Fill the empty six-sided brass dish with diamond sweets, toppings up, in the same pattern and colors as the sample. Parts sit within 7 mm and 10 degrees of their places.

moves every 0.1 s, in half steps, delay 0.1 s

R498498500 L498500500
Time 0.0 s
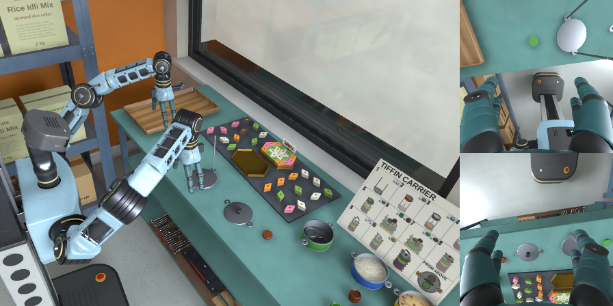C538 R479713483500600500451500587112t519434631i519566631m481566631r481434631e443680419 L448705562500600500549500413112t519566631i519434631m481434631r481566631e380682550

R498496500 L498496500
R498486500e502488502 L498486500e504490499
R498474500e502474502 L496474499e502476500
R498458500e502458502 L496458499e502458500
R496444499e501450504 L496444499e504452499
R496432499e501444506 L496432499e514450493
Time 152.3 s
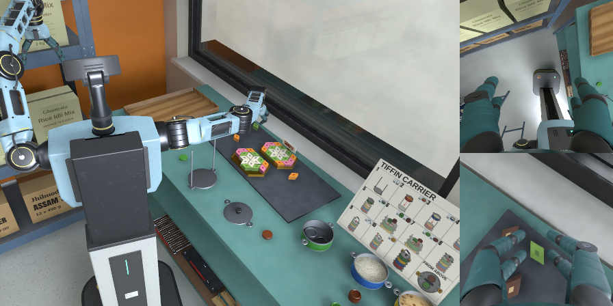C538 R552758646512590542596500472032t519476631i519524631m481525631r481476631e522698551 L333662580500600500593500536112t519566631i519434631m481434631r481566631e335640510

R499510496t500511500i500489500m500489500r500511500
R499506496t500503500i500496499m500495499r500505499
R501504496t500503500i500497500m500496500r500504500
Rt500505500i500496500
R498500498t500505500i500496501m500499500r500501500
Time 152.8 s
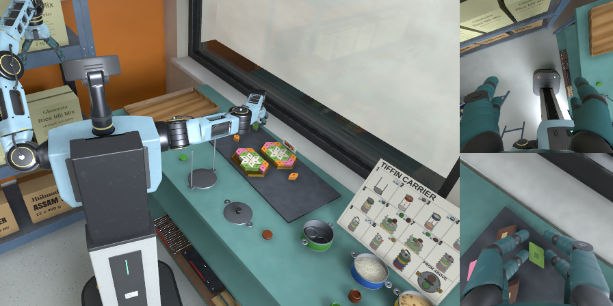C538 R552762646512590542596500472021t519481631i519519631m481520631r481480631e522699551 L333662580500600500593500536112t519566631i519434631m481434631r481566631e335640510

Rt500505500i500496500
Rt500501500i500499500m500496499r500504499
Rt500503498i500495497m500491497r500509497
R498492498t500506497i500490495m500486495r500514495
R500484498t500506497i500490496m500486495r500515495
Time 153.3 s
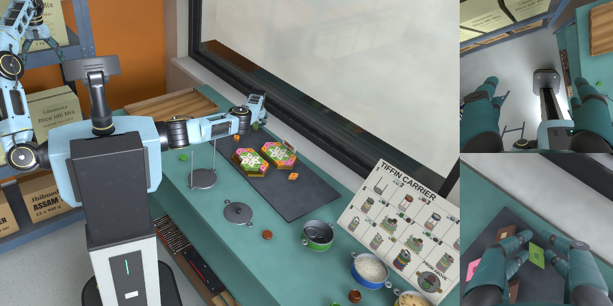C538 R552762646512590542596500472009t519488630i519513630m481519631r481481631e522699551 L333662580500600500593500536112t519566631i519434631m481434631r481566631e335640510

R499470496502506500500r500514495
R500458492502514500500
R493456476502518500500
R486466452500514500500
R476478423500510500500
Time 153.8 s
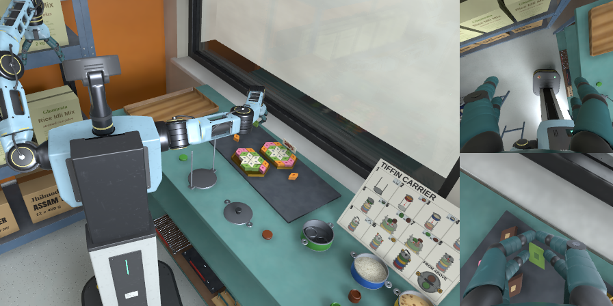C538 R552756645515590542594500465000t519492628i519506627m481519631r481482631e524697549 L333662580500600500593500536112t519566631i519434631m481434631r481566631e335640510

R469484399
R462488383t500495502i500507503m500495499r500505499e539434396
R458490374498502502500e527432393
R456492372498504502500t500497501i500504501m500493498r500507498e517436393
R458494372t500503499i500496498m500487496r500512496
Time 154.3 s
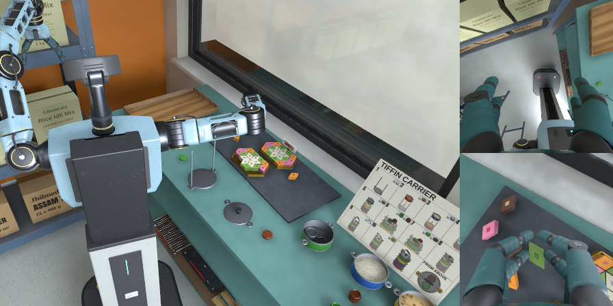C538 R546753625518589542592499462007t519488630i519511629m481519631r481481631e532684530 L333662580500600500593500536112t519566631i519434631m481434631r481566631e334640510

R458494374497504503500t500505498i500493497m500486495r500514495
R458496374m500486495
R458498374497504503500
R458500374e479454406
R458502374e473458406
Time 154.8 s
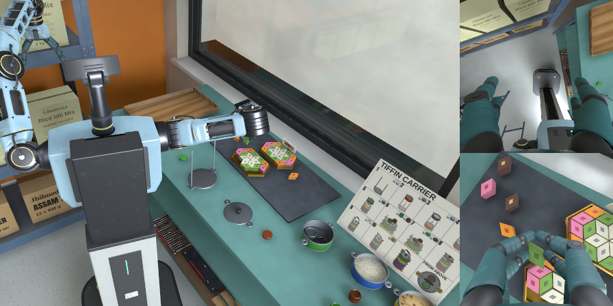C538 R537752599519589541591500459000t519492628i519506627m481519631r481481631e532671509 L333662580500600500593500536112t519566631i519434631m481434631r481566631e335640510

R458504374498502502500e467464405
R461504385500504502500
R468504403
R476502431
hold
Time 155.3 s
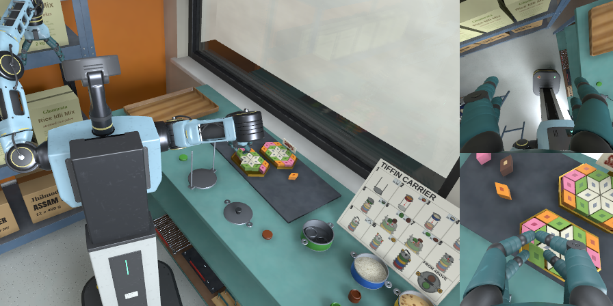C538 R530753577519589541590500457000t519492628i519506627m481519631r481481631e525664490 L333662580500600500593500536112t519566631i519434631m481434631r481566631e335640510

hold
hold
R499500496
hold
R499500496
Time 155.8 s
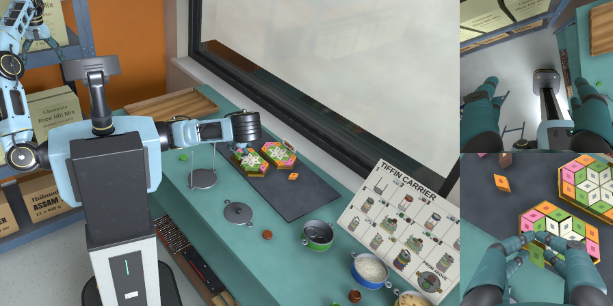C538 R529753574519590540590500457000t519492628i519506627m481519631r481481631e523662487 L333662580500600500593500536112t519566631i519434631m481434631r481566631e335640510

R500510498
R502520498
R502524500
R502522498
R502514498
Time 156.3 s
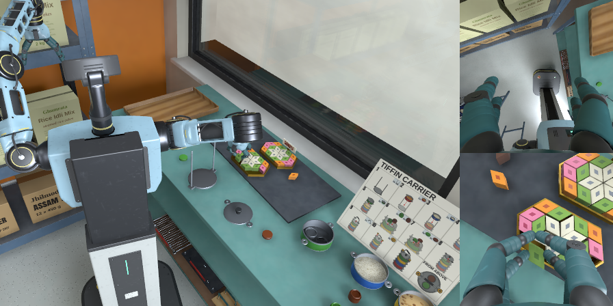C538 R529756574519590540590500457000t519492628i519506627m481519631r481481631e524663488 L333662580500600500593500536112t519566631i519434631m481434631r481566631e335640510

R504508499
R508504500
R510502500
hold
hold
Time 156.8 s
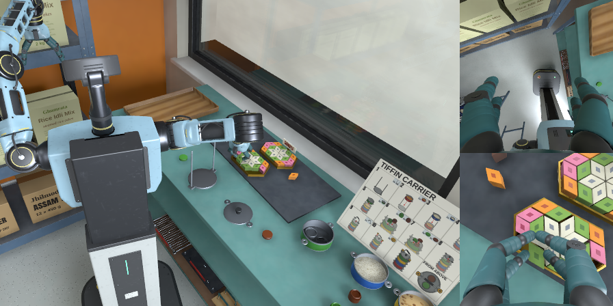C538 R531758574519590540590501457000t519492628i519506627m481519631r481481631e525664489 L333662580500600500593500536112t519566631i519434631m481434631r481566631e335640510

R501498496t500497501i500503501m500491497r500509497
Rt500490502i500512503m500499499r500501499
Rt500485503i500517504m500505500r500495500
Ri500515503m500505500r500495500
Rt500493501m500505500r500495500
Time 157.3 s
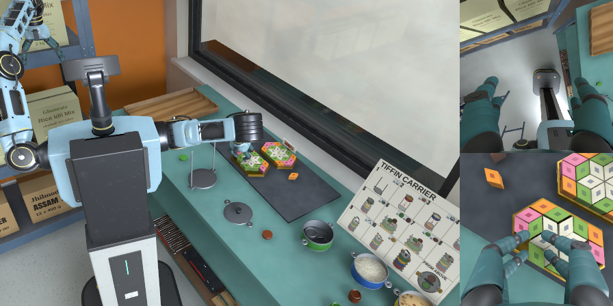C538 R531758574519590540590500457021t519481631i519518630m481521631r481479631e525664489 L333662580500600500593500536112t519566631i519434631m481434631r481566631e335640510

Rm500503500r500498500
Rm500501500
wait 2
R500486502500490500500
R498476510500482500500
R495472534498480500500
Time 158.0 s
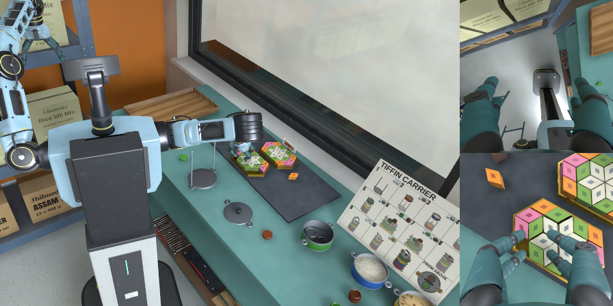C538 R531757574518590540591500459031t519476631i519524631m481525631r481476631e525664489 L333662580500600500593500536112t519566631i519434631m481434631r481566631e335640510

R491478559496484501500
R490484592494486501500
R488486612493486503500e537538592
R488490624493486503500e536550600
R485492628493486503500
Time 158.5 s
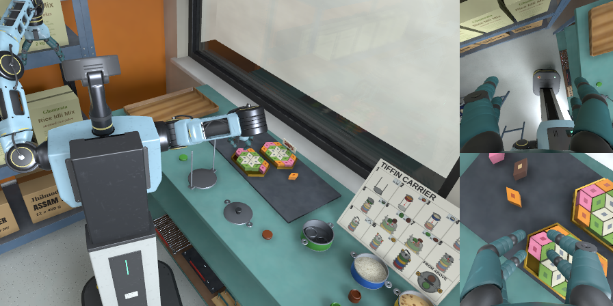C538 R530754590512592538595500470031t519476631i519524631m481525631r481476631e528665500 L333662580500600500593500536112t519566631i519434631m481434631r481566631e335640510

R487498628494486501500
R486500624494486501500
R487504606496488501500
R490504584498490502500
R493504550
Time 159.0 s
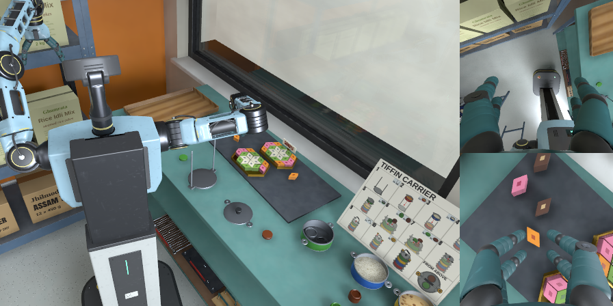C538 R527754615507594534598500479031t519476631i519524631m481525631r481476631e532677522 L333662580500600500593500536112t519566631i519434631m481434631r481566631e335640510

R497500524
hold
hold
hold
hold
R502514498
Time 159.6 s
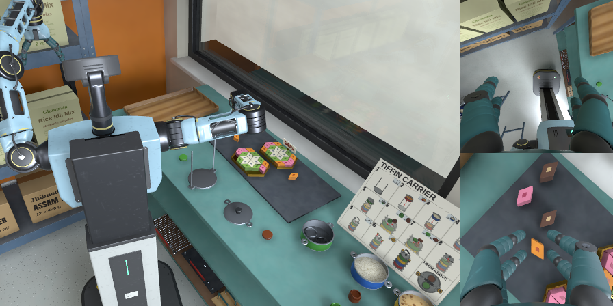C538 R527754620506594534598501481031t519476631i519524631m481525631r481476631e532681528 L333662580500600500593500536112t519566631i519434631m481434631r481566631e335640510

R504530499
R502538498
R500534498
R498524498
R498516498t500506500i500494500m500494500r500506500
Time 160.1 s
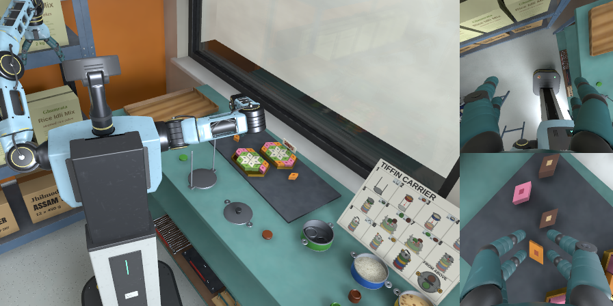C538 R527760620506594534598500481031t519476631i519524631m481525631r481476631e532682529 L333662580500600500593500536112t519566631i519434631m481434631r481566631e335640510

R500510498t500502500i500498500m500498500r500502500
R501506496t500505499i500492498m500493498r500508498
Rt500505500i500495500m500495500r500505500
R498500498
Rt500504501i500497501m500502501r500499501
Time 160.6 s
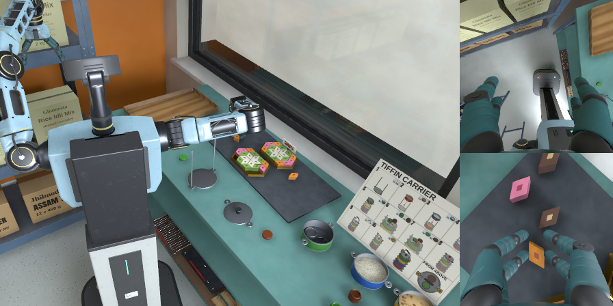C538 R527762620506594534598500481020t519482631i519518630m481520630r481480631e532682530 L333662580500600500593500536112t519566631i519434631m481434631r481566631e335640510

Rt500501500i500499500m500499500r500502500
Rt500503499i500495498m500493498r500507498
R498496498t500506497i500491496m500487496r500512496
R498488498t500507497i500489496m500486495r500514495
R499478496500502500500i500492497
R501464494500510500500t500502499i500496498
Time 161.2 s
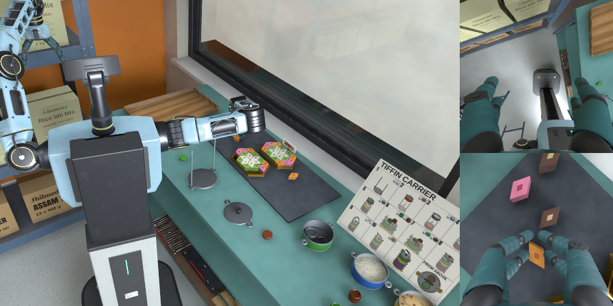C538 R527762620506594534598500481002t519490629i519508628m481519631r481481631e532682530 L333662580500600500593500536112t519566631i519434631m481434631r481566631e335640510

R501456488500518500500
R499458469500520500500
R496470444500516500500i500499500e503470458
R495478419500514500500e503462437
R492482402500512500500
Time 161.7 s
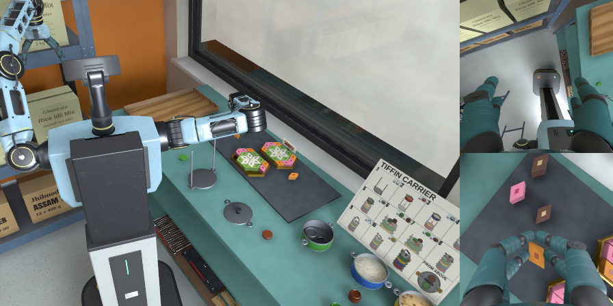C538 R527755616510594533596500471000t519491628i519506627m481519631r481481631e532679525 L333662580500600500593500536112t519566631i519434631m481434631r481566631e335640510

R491486392498514500500
R492490388498514500500
R492496388498514502500
R491500390498512502500
R492504404498512502500
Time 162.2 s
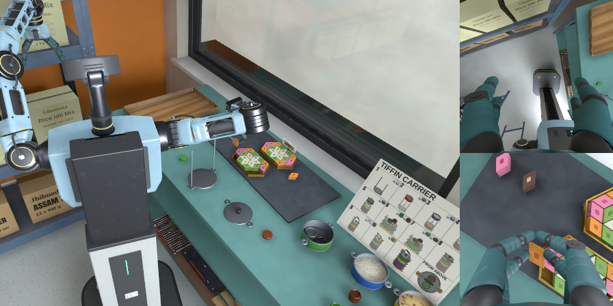C538 R526753595513594533593500463000t519491628i519506627m481519631r481481631e531668509 L333662580500600500593500536112t519566631i519434631m481434631r481566631e334640510

R492504423e481478445
R494504452500506502500
hold
hold
R499498496498500500500
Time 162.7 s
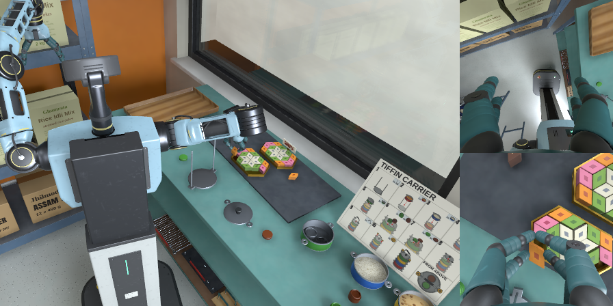C538 R525753581514594532590501457000t519491628i519506627m481519631r481481631e527664498 L333662580500600500593500536112t519566631i519434631m481434631r481566631e335640510

hold
hold
hold
hold
R502508500
R503516503
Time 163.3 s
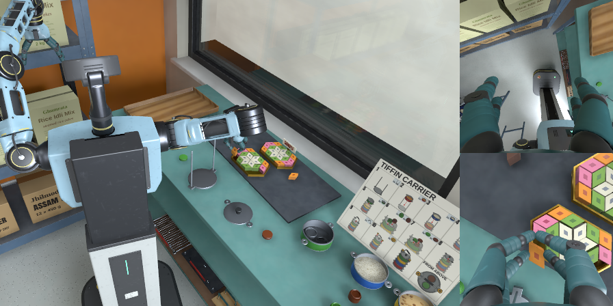C538 R525753581515594531590500457000t519491628i519506627m481519631r481481631e527663498 L333662580500600500593500536112t519566631i519434631m481434631r481566631e335640510

R503522503
R502520500
R502516498
R503510497
R507506495
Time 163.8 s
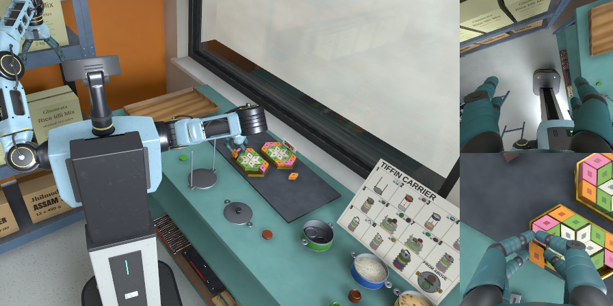C538 R526757582514594531590500457000t519491628i519506627m481519631r481481631e528665501 L333662580500600500593500536112t519566631i519434631m481434631r481566631e335640510

R507502495
R507502497
hold
Rt500496501i500504501m500491497r500509497
Rt500490502i500512503m500499499r500501499
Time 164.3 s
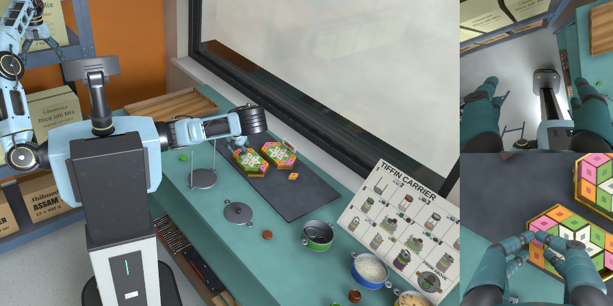C538 R527758581515594531590500457000t519491628i519506627m481519631r481481631e528665501 L333662580500600500593500536112t519566631i519434631m481434631r481566631e335640510

Rt500486503i500517504m500504500r500495500
Rt500488502i500515503m500505500r500495500
Rm500505500r500495500
Rm500503500r500497500
Rm500501500r500499500
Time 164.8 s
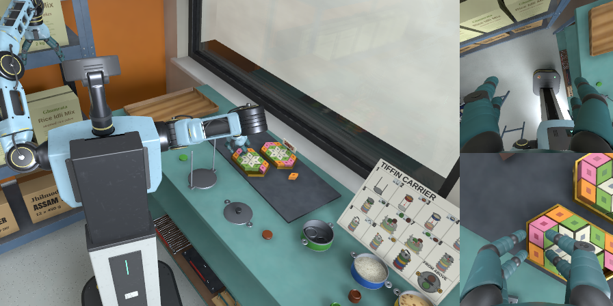C538 R527758582515594531590500457030t519477631i519522631m481523631r481477631e528665501 L333662580500600500593500536112t519566631i519434631m481434631r481566631e335640510

hold
hold
R498486500500494500500
R498476508500490500500
R497474532
R498480559
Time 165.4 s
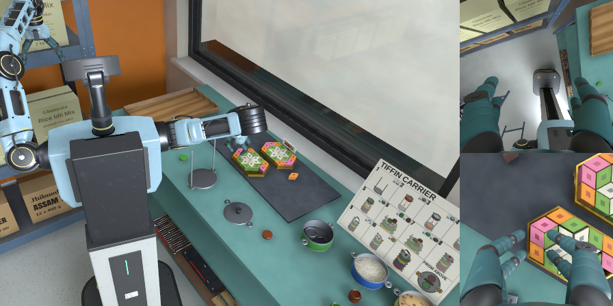C538 R527756582514594531592500460032t519476631i519524631m481525631r481475631e528664500 L333662580500600500593500536112t519566631i519434631m481434631r481566631e335640510

R497486589
R498488612
R498488624
R497490626
R497492626
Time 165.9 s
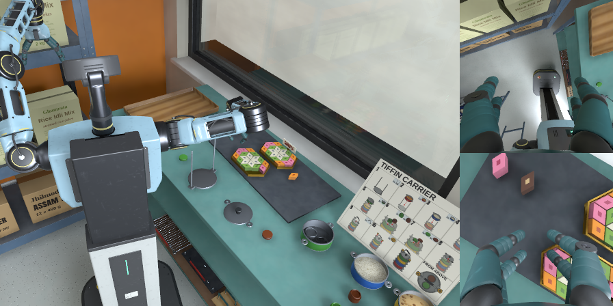C538 R527754602513594531592500461032t519476631i519524631m481525631r481475631e531671514 L333662580500600500593500536112t519566631i519434631m481434631r481566631e335640510

R497494626
R497496628
R498498631
R499502629
R498504624
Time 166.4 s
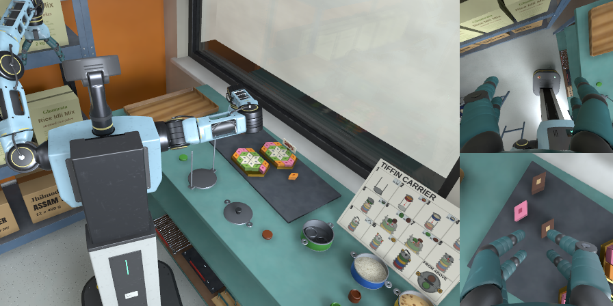C538 R527753629512594530592500461032t519476631i519524631m481525631r481475631e531686535 L333662580500600500593500536112t519566631i519434631m481434631r481566631e335640510

R498504606
R496504583e444550578
R497502551
hold
hold
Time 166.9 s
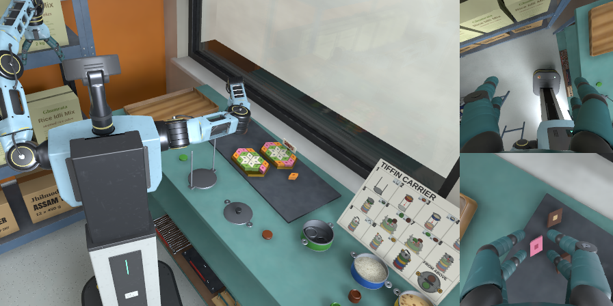C538 R526754648512594530592501461032t519476631i519524631m481525631r481475631e520700553 L333662580500600500593500536112t519566631i519434631m481434631r481566631e334639510

hold
hold
hold
R500514498
R502528500
R502538500
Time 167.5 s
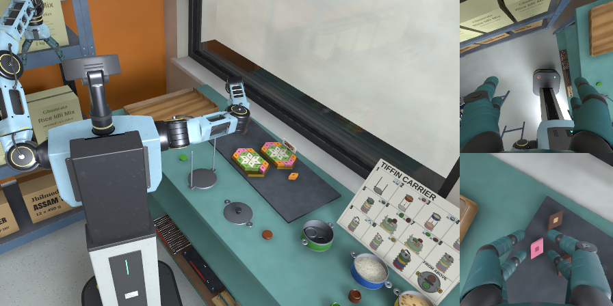C538 R527755648513594531592500461032t519476631i519524631m481525631r481475631e520700554 L333662580500600500593500536112t519566631i519434631m481434631r481566631e334639510

R500534500
R498524498
R498514498t500506500i500494500m500494500r500506500
R499508496t500503500i500497500m500498500r500502500
R498506498t500505499i500492498m500493498r500508498
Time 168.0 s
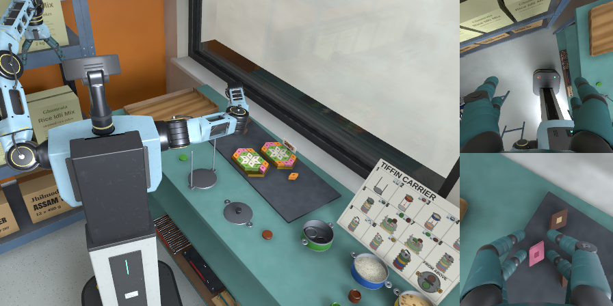C538 R527761649513594531592500461030t519477631i519523631m481524631r481476631e519702555 L333662580500600500593500536112t519566631i519434631m481434631r481566631e334639510

Rt500505500i500495500m500495500r500505500
R498500498i500495500
Rt500504501i500497501m500502501r500499501
Rt500501500i500499500m500498500r500502500
Rt500503499i500495498m500493498r500508498
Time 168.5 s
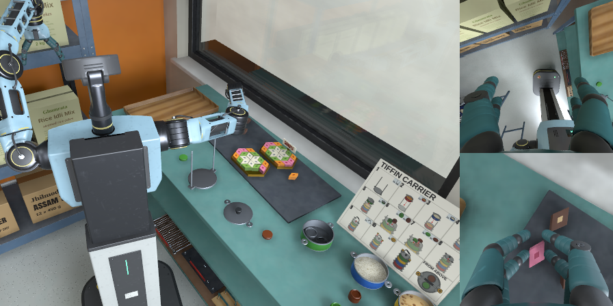C538 R527762649513594531592500461015t519484631i519515631m481521631r481480632e519702555 L333662580500600500593500536112t519566631i519434631m481434631r481566631e334639510

R498496498t500506497i500490496m500487496r500513496
R498488498t500506497i500489496m500486495r500514495
R499478496
R501464494502510500500i500497498r500513495
R503456486500518500500i500499499
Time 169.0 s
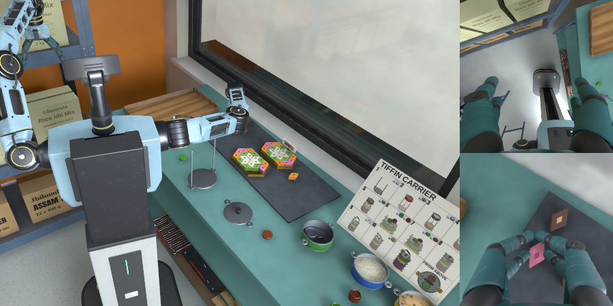C538 R527761649513594531592500461000t519490628i519505627m481519631r481482631e519702555 L333662580500600500593500536112t519566631i519434631m481434631r481566631e334639510

R510462463500526500500
R515474438500528500500
R524484409500532500500
R528488387500534500500
R533488376500536500500
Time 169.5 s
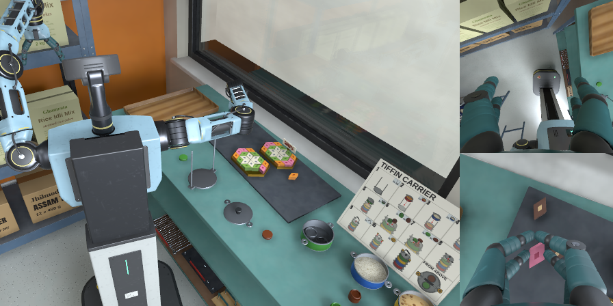C538 R530755639519594529583500445000t519491628i519505627m481519631r481482631e524696548 L333662580500600500593500536112t519566631i519434631m481434631r481566631e334639510

R532490372498538502500e536430410
R532492372498538502500e525432411
R532494370497540503500
R532496370498540502500
R532496370498540502500
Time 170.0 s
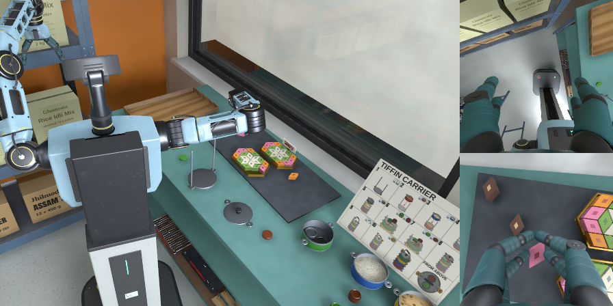C538 R537753614526594524566501425000t519491628i519505627m481519631r481482631e532681529 L333662580500600500593500536112t519566631i519434631m481434631r481566631e334640510

R532496370498540502500
R532496370498540502500
R532498370498540502500
R532500370498538502500e480458420
R532502370498538502500e478464420
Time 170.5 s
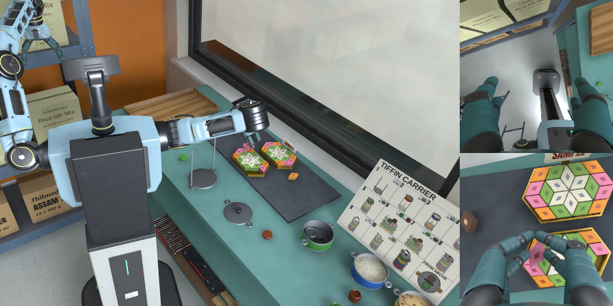C538 R544752588531594516543501410000t519491628i519505627m481519631r481482631e531668512 L333662580500600500593500536112t519566631i519434631m481434631r481566631e334640510

R530502371498538502500e474468421
R530502371498540502500
R529502375498538502500
R526502391498534502500
R519502412500526500500
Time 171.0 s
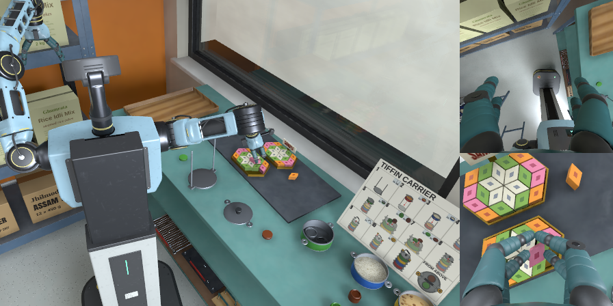C538 R550753562534594507518501402000t519491628i519505627m481519631r481482631e525661495 L333662580500600500593500536112t519566631i519434631m481434631r481566631e335640510

R510502445500518500500
hold
R500498490
R501498496
hold
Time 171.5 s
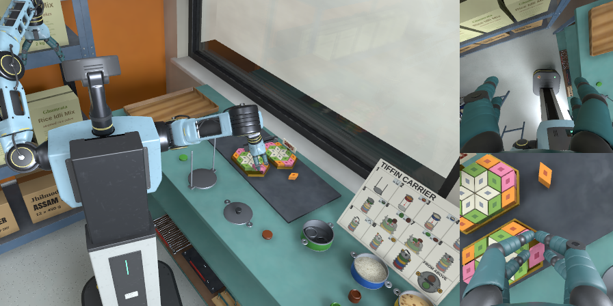C538 R552753553534594503508501400000t519491628i519505627m481519631r481482631e522658490 L333662580500600500593500536112t519566631i519434631m481434631r481566631e335640511

hold
hold
hold
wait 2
R498508498
R498518500
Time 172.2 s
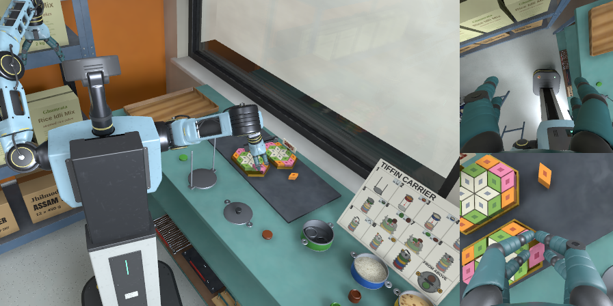C538 R552753553534594503508501400000t519491628i519505627m481519631r481482631e522658490 L333662580500600500593500536112t519566631i519434631m481434631r481566631e335640510

R498524500
R500522500
R500516500
R501510504
R503504507
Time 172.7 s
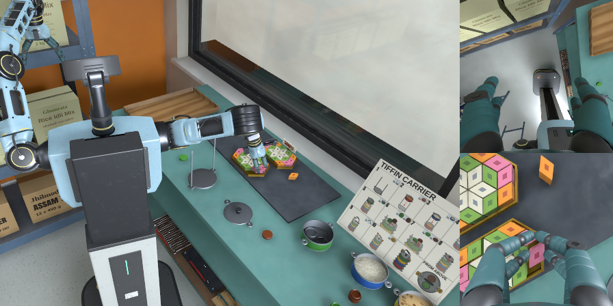C538 R552758554534594503508500400000t519491628i519505627m481519631r481482631e523659492 L333662580500600500593500536112t519566631i519434631m481434631r481566631e335640510

R503500507
R503500505
hold
R500498500500498500500t500497501i500504501m500491497r500508497
Rt500490502i500512503m500499499r500500499e503506497
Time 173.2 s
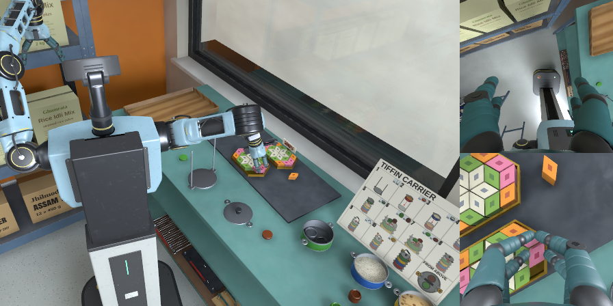C538 R553758555534594503508500400000t519490628i519505627m481519631r481482631e524660493 L333662580500600500593500536112t519566631i519434631m481434631r481566631e335640510

Rt500486503i500517504m500504500r500495500
Ri500515503m500505500r500495500
R498500498m500505500r500495500
Rm500502500r500497500
Rr500499500
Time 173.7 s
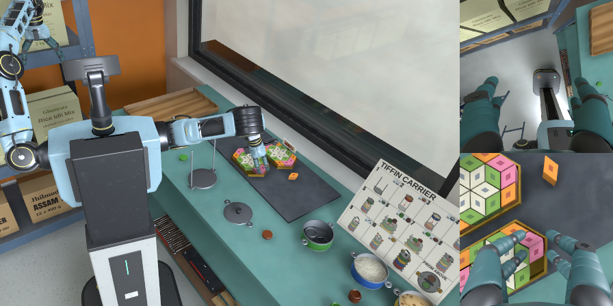C538 R553758555534594503509500400030t519477631i519522631m481524631r481476631e524661493 L333662580500600500593500536112t519566631i519434631m481434631r481566631e335640510

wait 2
R503486497500510500500
R509476496500518500500
R530472494500518500500
R553478493500512500500
R578484488500506500500
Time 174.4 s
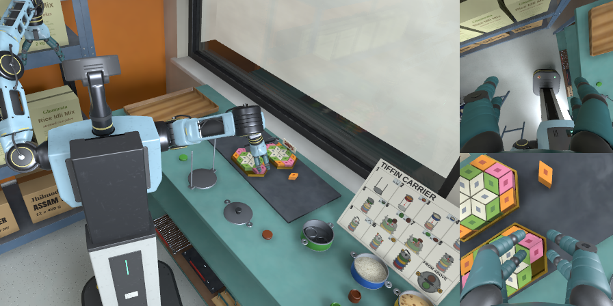C538 R554756555534594501502500400031t519476631i519523631m481524631r481476631e524660493 L333662580500600500593500536112t519566631i519434631m481434631r481566631e335640510

R597486488500504500500
R607490488e513524505
R611492489500502498500e518530512
R611498487500502498500e519536514
R607502486500502498500
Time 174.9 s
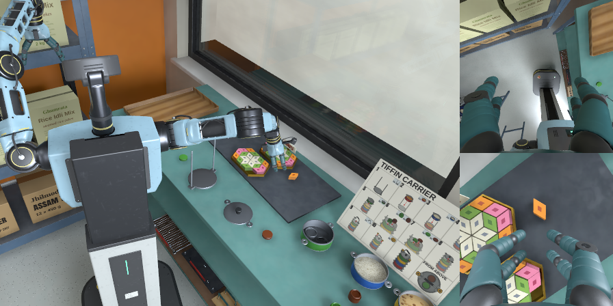C538 R573753553533594499498500400031t519476631i519524631m481524631r481476631e526664494 L333662580500600500593500536112t519566631i519434631m481434631r481566631e335640510

R593504487500502498500
R574504489
R544502493
R521500496
hold
